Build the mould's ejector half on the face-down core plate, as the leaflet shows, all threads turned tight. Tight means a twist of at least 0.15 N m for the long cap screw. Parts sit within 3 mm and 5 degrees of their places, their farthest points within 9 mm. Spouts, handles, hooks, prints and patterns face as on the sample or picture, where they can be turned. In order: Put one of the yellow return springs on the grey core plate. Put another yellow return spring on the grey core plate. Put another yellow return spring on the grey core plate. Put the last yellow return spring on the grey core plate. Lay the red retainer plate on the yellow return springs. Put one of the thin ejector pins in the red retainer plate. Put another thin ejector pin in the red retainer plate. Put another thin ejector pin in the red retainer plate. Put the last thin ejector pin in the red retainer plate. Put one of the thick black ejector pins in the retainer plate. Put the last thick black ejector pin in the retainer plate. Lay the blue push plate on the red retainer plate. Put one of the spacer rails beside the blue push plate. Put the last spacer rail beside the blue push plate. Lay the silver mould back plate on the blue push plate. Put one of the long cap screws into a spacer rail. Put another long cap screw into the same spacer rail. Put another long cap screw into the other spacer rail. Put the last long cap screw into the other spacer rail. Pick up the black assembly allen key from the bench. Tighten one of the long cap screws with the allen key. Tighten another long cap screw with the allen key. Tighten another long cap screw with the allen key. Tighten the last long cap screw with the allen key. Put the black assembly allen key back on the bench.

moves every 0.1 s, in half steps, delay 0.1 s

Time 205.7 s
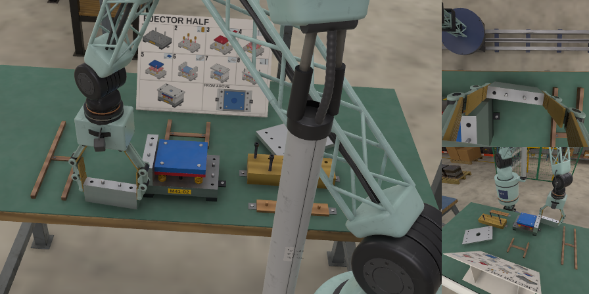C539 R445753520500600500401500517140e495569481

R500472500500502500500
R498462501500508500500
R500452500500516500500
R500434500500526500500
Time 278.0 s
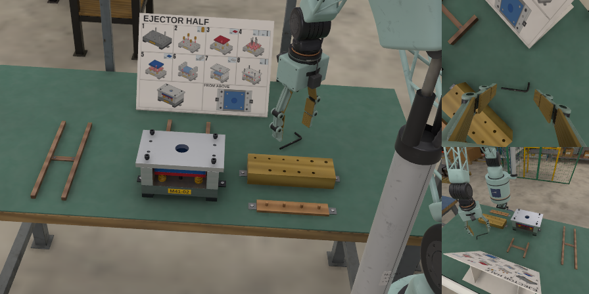C539 R569750590500600500580500560109e587570522

R500512500
R499524498
R499540498
R499546498
R500538500
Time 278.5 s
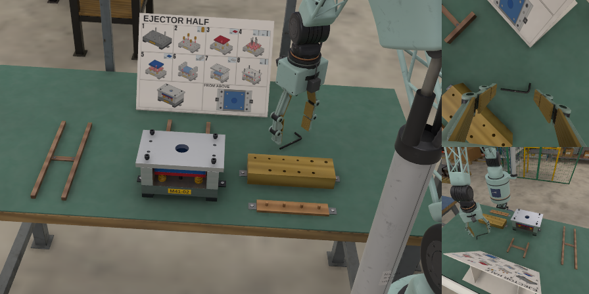C539 R569755589500600500580500560109e586574526

R500524500
R500510500
hold
hold
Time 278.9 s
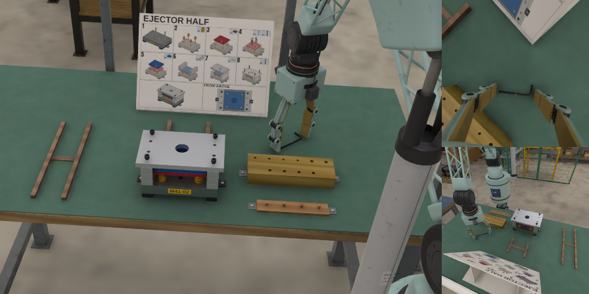C539 R569760589500600500580500560109e586576528

hold
hold
R500500500500500500478
hold
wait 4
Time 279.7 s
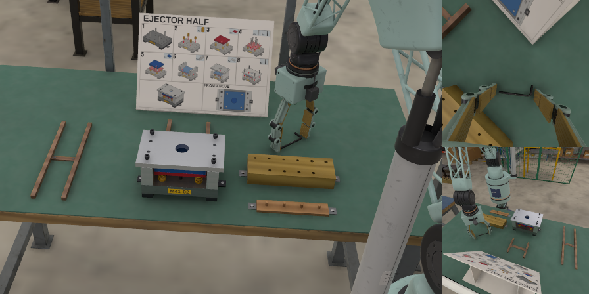C539 R569760589500600500580500560109e586576527

hold
hold
R500500500
R500494500
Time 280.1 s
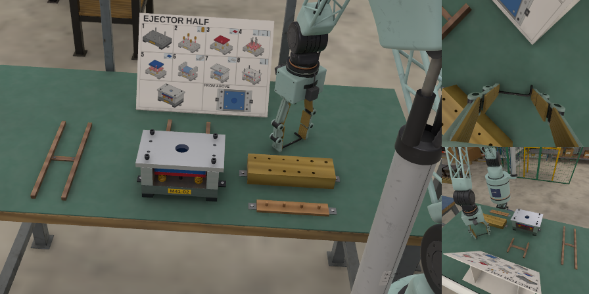C539 R569760589500600500580500560094e586576527

R500484500
R500476500500500500490
R500472500497502499500
R500472500493506499500
